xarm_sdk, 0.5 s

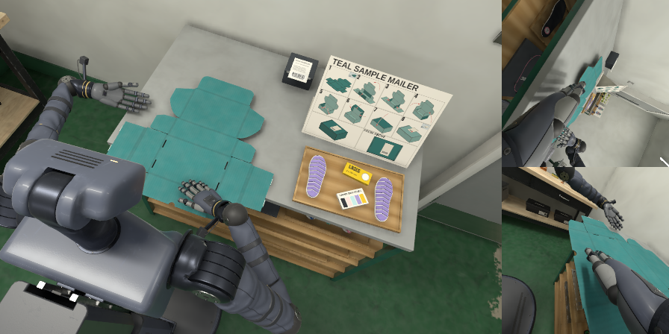R 292 -76 793, -5 19 -98, 51 85 13, 30, tips 56 104 74, 27 143 97, 5 154 101, -17 146 96, -39 121 88. L 567 297 941, -12 -83 54, -45 53 72, 30, tips 56 -104 74, 27 -144 97, 4 -153 102, -18 -145 97, -39 -120 88. Base. Camera -39 -268 1856, 46 7 -88, 32 -94 10
right.set_servo_cartesian([292.2, -76.4, 793.0, 172.2, -8.0, 149.8])
right.set_gripper_position(263)
right.move_thumb(55.8, 104.2, 73.9)
right.move_index(26.9, 143.5, 96.7)
right.move_middle(4.8, 154.3, 100.9)
right.move_ring(-17.4, 145.7, 95.9)
right.move_little(-39.3, 121.1, 87.7)
left.set_servo_cartesian([566.5, 296.6, 941.1, 53.1, -26.1, 9.9])
left.set_gripper_position(265)
left.move_thumb(55.6, -103.5, 74.3)
left.move_index(26.7, -143.7, 96.9)
left.move_middle(4.5, -153.3, 102.2)
left.move_ring(-17.7, -144.7, 97.2)
left.move_little(-39.4, -120.5, 88.3)
base.move(0.0, 0.0, 0.0)

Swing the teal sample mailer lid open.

right.set_servo_cartesian([292.2, -76.7, 778.3, 172.6, -8.2, 149.7])
right.set_gripper_position(257)
right.move_thumb(55.8, 104.4, 74.0)
right.move_index(27.0, 143.5, 96.8)
right.move_middle(4.8, 152.9, 102.3)
right.move_ring(-17.4, 144.5, 98.0)
right.move_little(-40.4, 123.6, 84.0)
left.set_servo_cartesian([609.8, 220.3, 927.4, 50.0, -8.2, 4.4])
left.set_gripper_position(260)
left.move_thumb(55.3, -102.9, 75.0)
left.move_index(27.0, -144.1, 96.2)
left.move_middle(4.8, -152.7, 102.8)
left.move_ring(-17.3, -144.7, 97.9)
left.move_little(-40.0, -122.8, 85.2)
